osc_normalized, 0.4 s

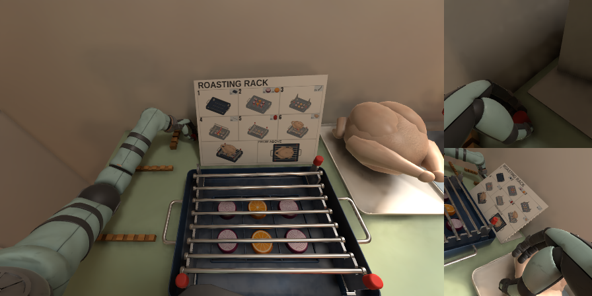R 445 -368 250, -5 19 -98, 77 64 9, 36, tips 12 15 104, 18 64 105, 3 64 105. L 658 310 18, 0 -39 -92, -100 0 0, 14, tips 14 -26 104, 18 -52 105, 3 -53 105. Base. Head 16 37. Camera 183 23 536, 63 22 -75, 27 -96 -6

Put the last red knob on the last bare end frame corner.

[0.002, -0.001, -0.001, 0.000, 0.000, 0.000, 0.13, 0.000, 0.000, 0.000, 0.000, 0.000, 0.000, 0.000, 0.000, 0.000, -0.208, 0.026, 0.145, 0.004, 0.002, -0.158, 0.99, 0.000, 0.000, 0.000, 0.000, 0.000, 0.000, 0.000, 0.000, 0.000, 0.000, 0.000, 0.000, 0.000, 0.000]
